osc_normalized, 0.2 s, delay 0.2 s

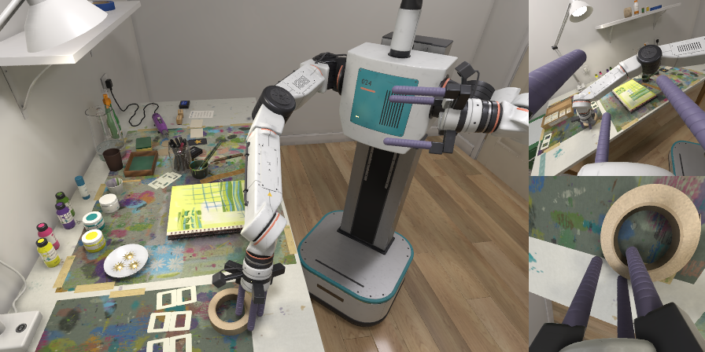R 834 20 21, 31 7 -95, 22 -98 0, 44. L 476 136 459, 32 -95 -7, -95 -32 1, 116. Camera 1155 309 750, -64 -49 -59, -61 79 0

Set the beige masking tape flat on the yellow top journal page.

[0.000, 0.000, 0.000, 0.002, -0.002, 0.000, 1.00, 0.000, 0.000, 0.000, 0.000, 0.000, 0.000, -1.00]
